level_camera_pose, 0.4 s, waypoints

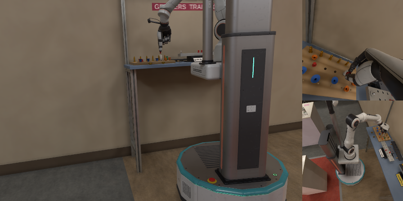R 84 -29 1781, -1 100 5, 0 -5 100, 0, tips 31 51 178, 30 78 176, 8 57 91, -14 53 83, -30 53 78. Base. Camera 934, -1 21 98, 100 5 0
R521493695499600505500495600000t500500500i500500500m500500500r500500500l500500500 B500500500

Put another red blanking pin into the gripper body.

R558488700500600504505496600000t502517494i499485493r499499501l501500500
